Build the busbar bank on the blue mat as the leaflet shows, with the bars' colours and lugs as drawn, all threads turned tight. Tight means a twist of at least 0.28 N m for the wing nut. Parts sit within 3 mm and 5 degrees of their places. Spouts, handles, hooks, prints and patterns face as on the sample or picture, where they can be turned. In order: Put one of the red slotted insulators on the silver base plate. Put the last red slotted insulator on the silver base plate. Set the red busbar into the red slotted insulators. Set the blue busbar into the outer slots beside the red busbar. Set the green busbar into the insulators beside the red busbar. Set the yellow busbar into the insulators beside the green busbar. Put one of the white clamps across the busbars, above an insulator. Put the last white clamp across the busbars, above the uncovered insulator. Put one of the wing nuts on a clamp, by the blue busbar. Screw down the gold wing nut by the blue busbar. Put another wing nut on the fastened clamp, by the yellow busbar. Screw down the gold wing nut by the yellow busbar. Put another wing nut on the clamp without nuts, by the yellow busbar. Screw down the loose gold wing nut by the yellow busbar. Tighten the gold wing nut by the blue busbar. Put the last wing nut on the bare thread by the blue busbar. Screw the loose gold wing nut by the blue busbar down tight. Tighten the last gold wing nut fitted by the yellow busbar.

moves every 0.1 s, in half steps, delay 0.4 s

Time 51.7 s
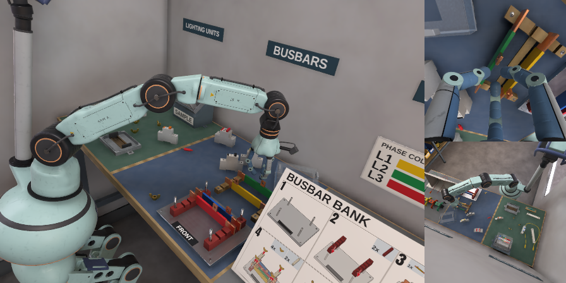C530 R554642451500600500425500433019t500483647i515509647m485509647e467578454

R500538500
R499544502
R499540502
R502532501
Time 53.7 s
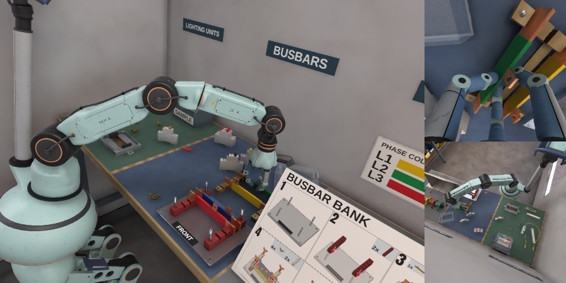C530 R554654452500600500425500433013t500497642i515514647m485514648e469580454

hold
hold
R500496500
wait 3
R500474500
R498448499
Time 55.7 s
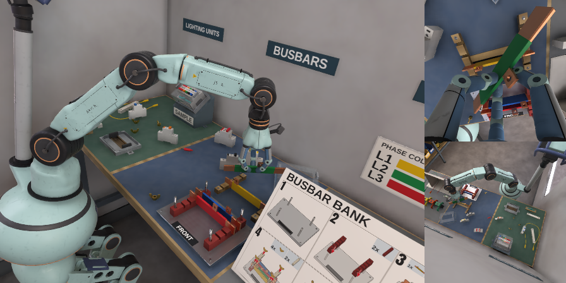C530 R543629441507600502502502400012t500497642i515513647m485513647e455561451

R449498452492416491500
R451498453493416492500
R452498451493418492500
R452498451492418491500
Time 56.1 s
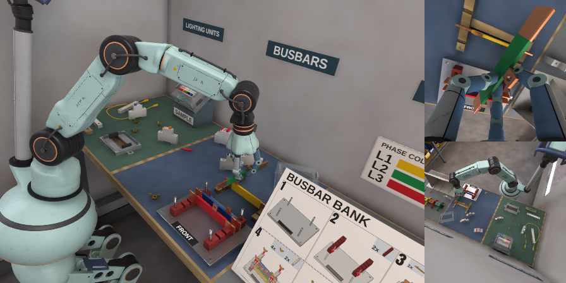C530 R532629431513599504560495420012t500497642i515513647m485513647e443551450

R451498453492418491500
R451498453493416492500
R454504455495416491500
R458514459493420489500
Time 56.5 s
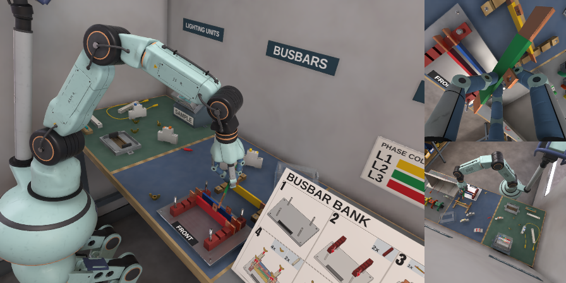C530 R521629420517598508595486471012t500497642i515513647m485513647e435546448

R468536469490428490500
R478556480492440491500
R490560490495464493500
R497548498
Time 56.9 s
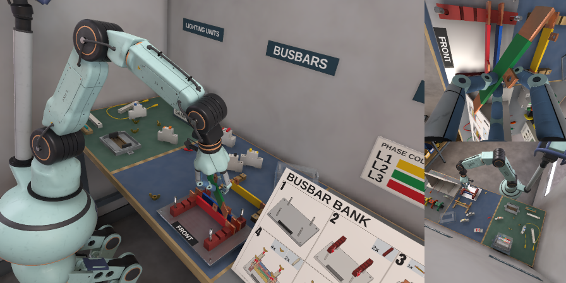C530 R511630410518597514592479533012t500497642i515513647m485513647e430543445

R499528502
R500506500500500500500
hold
hold
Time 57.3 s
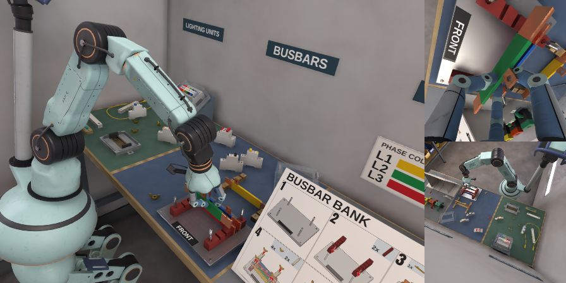C530 R507642407518597516573476564012t500497642i515513647m485513647e431544442

R500500500
R498502499501500498500
R498506499502500497500
R497508498505502497500
R497508498505502497500
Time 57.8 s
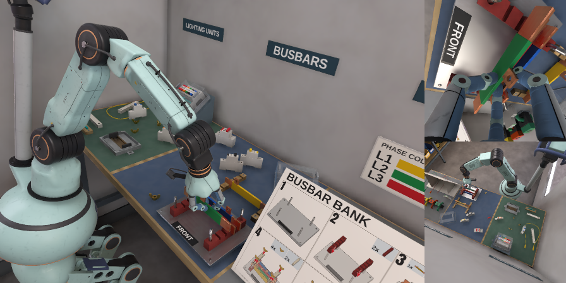C530 R507644407518597516573476564012t500497642i515513647m485513647e433545441

R498508499
R500508500501500498500
R500508500501500498500
R498508499
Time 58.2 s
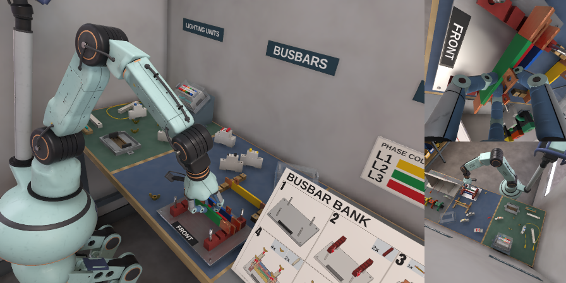C530 R506646406520596518573473563012t500497642i515513647m485513647e433545440

R499508502
R499508502
R500508500
R500506500
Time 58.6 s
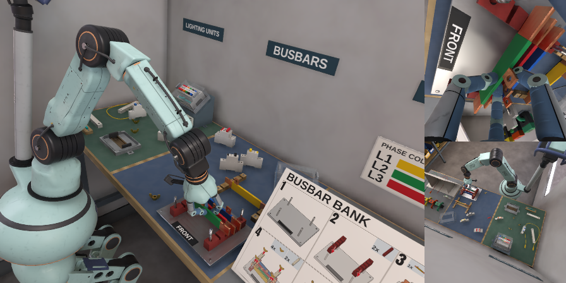C530 R506648406522596519572471563012t500497642i515513647m485513647e433545440

R500504500
hold
hold
hold
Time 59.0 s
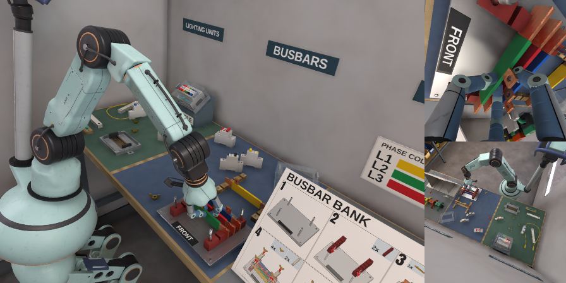C530 R506650406521596519573471562012t500497642i515513647m485513647e434546439

hold
hold
R500500500
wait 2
R500502500t500510494i497494498m504494498
Rt500500501i499500500m501500500
Rt500498500i502501500m498501500
R502500501
R503502502
R503498502
R502480501i501499500m499499500
R502458501
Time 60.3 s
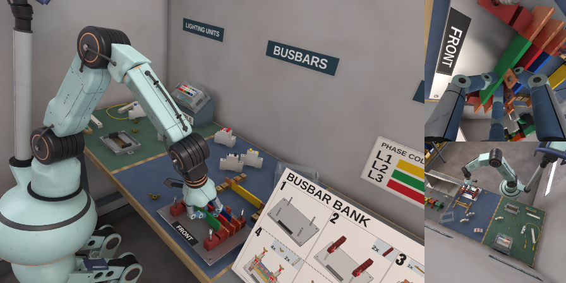C530 R506650406522596519572471562015t500496643i515515647m485515647e434546439

R507444508499500502500
R516440518496500505500t500495501i499498500m501498500
R538442538494500508500t500493502i497497500m502497500
R559452555491500511500t500492503i498496500m502496500
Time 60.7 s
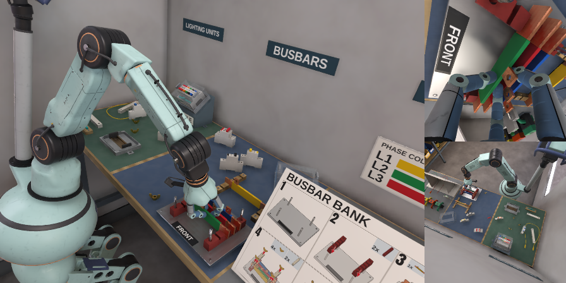C530 R507649407522596519572471563018t500494643i517515647m484515647e434546439

R570472566490500512500t500494503
R575490573488500511500t500495502i500497500m500497500
R577500574490498510500
R577508574490498510500
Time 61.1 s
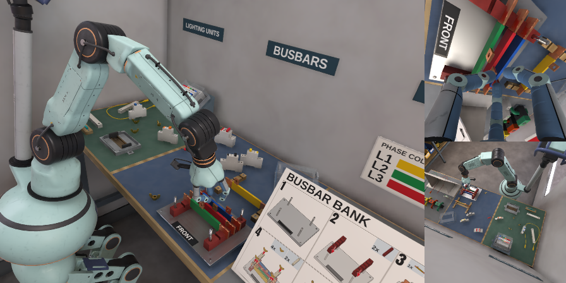C530 R511636411518597517573475563018t500491643i516513647m484513647e432544443

R572526567490500510500
R565542562491500511500
R548544549494500508500t500499501
R530536529495500503500
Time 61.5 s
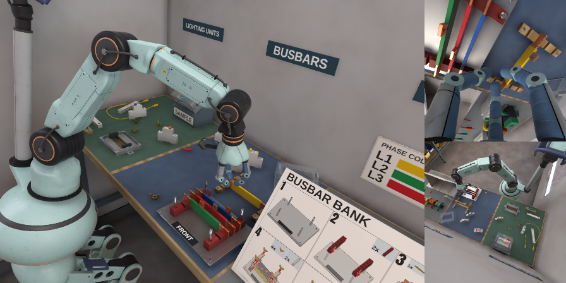C530 R527632426509599508575488565019t500484646i515509647m485509647e442550447

R513518513t500499500
R503506502500500500500
hold
R500500500
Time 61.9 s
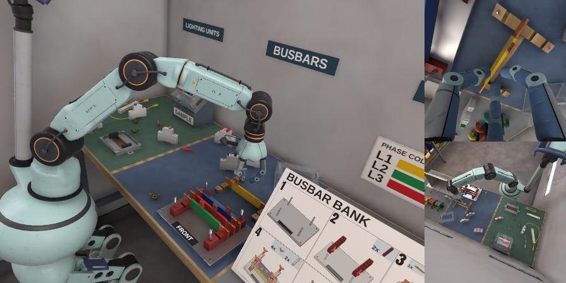C530 R541640439501600501575498566019t500483646i515509647m485509647e456562451

R500504500
R499520502
R499540502
R499544502
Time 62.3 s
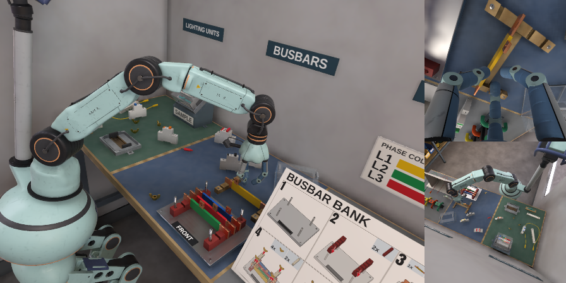C530 R542642441500600500575500566020t500482646i515509647m485509647e458565451

R497540500
R498532499
R497526498
R497514498
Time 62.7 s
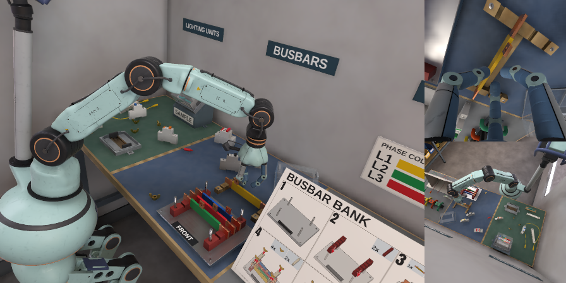C530 R542646441500600500575500566020t500482646i515509647m485509647e458566452

hold
hold
hold
Rt500510500
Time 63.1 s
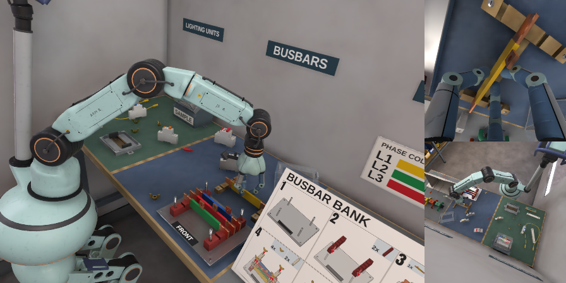C530 R541654441500600500575500566020t500482646i515509647m485509647e459567452

Rt500516494
Rt500517493
Rt500520488m501499499
Rt500519487i499496499m501496498
Rt500519486i499493498m502492497
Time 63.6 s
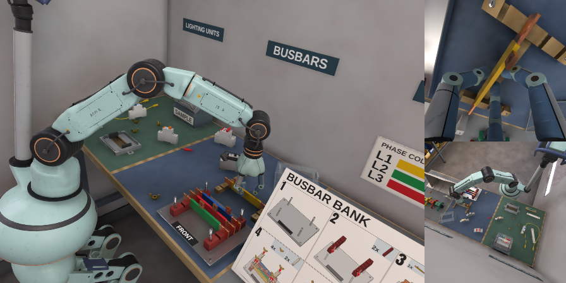C530 R541655441500600500575500566018t500484647i515509647m485509647e459567452

Rt500519485i498488496m502488496
Ri497486496m504486496
Ri495485495m505485495
hold
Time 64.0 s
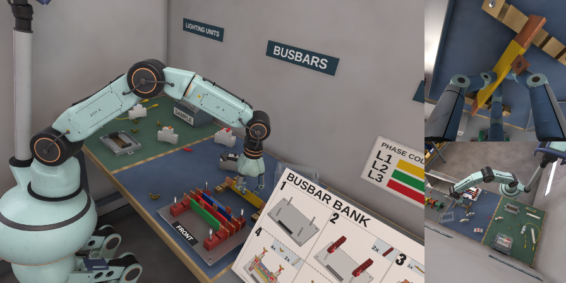C530 R541655441500600500575500566014t500495643i515513647m485513647e459567452

hold
R500474500
R500450500
R497436498
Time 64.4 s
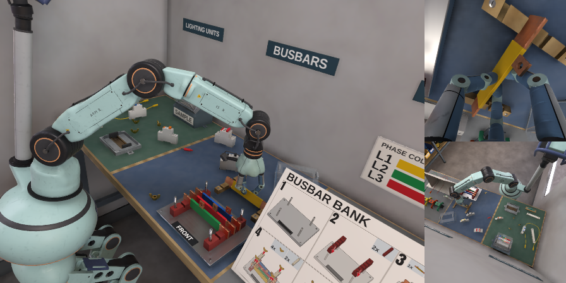C530 R541655441500600500575500566013t500496642i515513647m485513647e459567452

R492430494
R481424485502500497500
R468426472505500494500
R449444454508500493500
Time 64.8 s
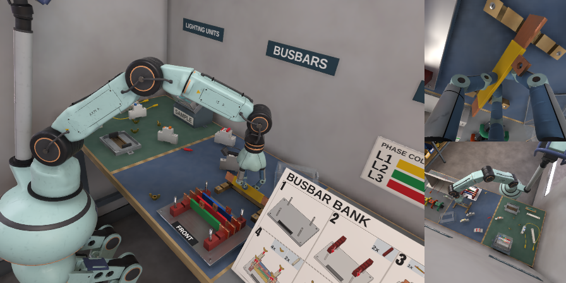C530 R541648441500600500575500566013t500496642i515512647m485513647e458566452

R432464438508500493500
R424482432507500491500
R421492429507500491500
R421496429506500492500
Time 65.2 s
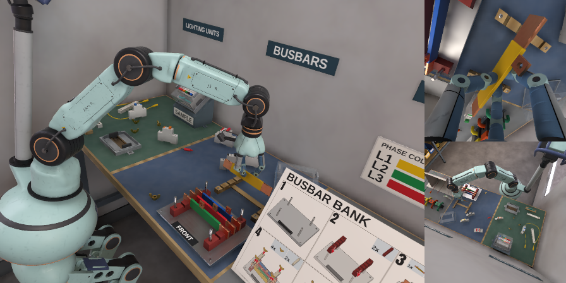C530 R536632436504600503575495566013t500496642i515512647m485513647e452558450

R422498428506500492500
R421504429508500493500
R424512434508500493500
R446536452505500494500
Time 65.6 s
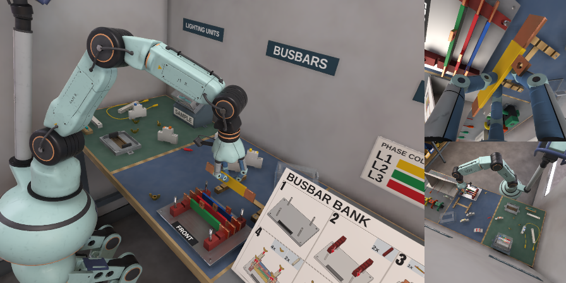C530 R519629421511599509574486565013t500496642i515512647m485513647e437547447

R470558473504500495500
R489562488
R498548496
R500528500
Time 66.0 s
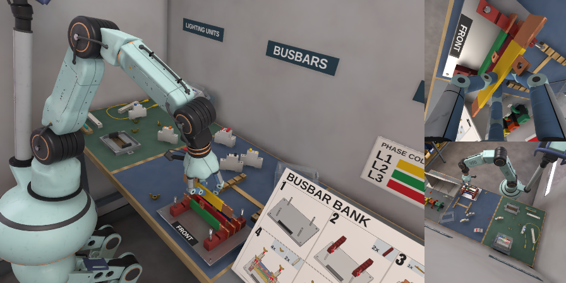C530 R503632407517597515573477564013t500496642i515512647m485513647e427542445

hold
R499498502
hold
hold
